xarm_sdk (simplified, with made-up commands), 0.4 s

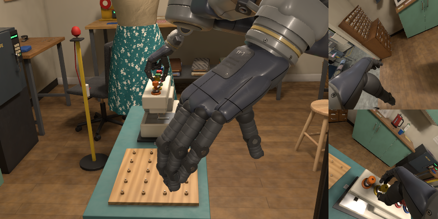R 451 -495 254, 0 0 -100, 99 -10 0, 29, tips 15 26 124, 24 68 125, 6 72 126, -10 40 62, -21 38 57. L 379 468 451, 0 0 -100, -96 -29 0, 96, tips 15 12 123, 21 -106 124, 4 -106 125, -13 -107 122, -28 -104 102. Base. Camera 437 805 661, 0 -92 -39, -100 2 -4
right.set_servo_cartesian([450.9, -495.5, 254.2, 179.8, 0.0, 84.2])
right.set_gripper_position(257)
right.move_thumb(14.6, 26.0, 124.1)
right.move_index(24.1, 67.6, 125.1)
right.move_middle(6.3, 72.4, 125.7)
right.move_ring(-10.0, 40.2, 62.4)
right.move_little(-21.1, 38.3, 57.1)
left.set_servo_cartesian([379.4, 468.5, 451.4, 179.9, 0.0, -72.9])
left.set_gripper_position(850)
left.move_thumb(15.1, 12.0, 123.1)
left.move_index(21.1, -105.7, 124.2)
left.move_middle(4.0, -106.2, 125.3)
left.move_ring(-12.5, -106.9, 121.5)
left.move_little(-28.1, -104.4, 102.2)
base.move(0.0, 0.0, 0.0)

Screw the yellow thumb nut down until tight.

right.set_servo_cartesian([445.1, -523.2, 253.6, 180.0, -0.1, 84.2])
right.set_gripper_position(234)
right.move_thumb(14.7, 25.8, 124.1)
right.move_index(24.1, 67.7, 125.1)
right.move_middle(5.9, 65.3, 124.3)
right.move_ring(-10.0, 40.1, 65.3)
right.move_little(-21.2, 38.4, 58.6)
left.set_servo_cartesian([378.9, 469.7, 451.0, 180.0, 0.0, -72.9])
base.move(-0.1, -0.1, 0.0)
